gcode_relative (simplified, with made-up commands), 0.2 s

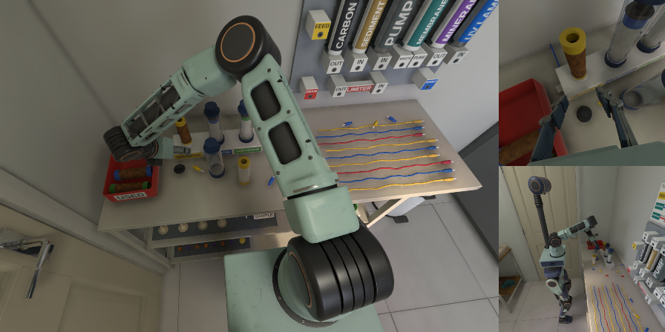R 506 316 90, 52 -20 -83, -21 -97 10, 65. Base. Head -8 57. Camera -11 126 743, 54 -7 -84, -13 -99 0

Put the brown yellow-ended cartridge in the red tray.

G91 G1 X8.8 Y-2.8 Z6.6 A-1.3 B-7.9 C-1.7 S65.4
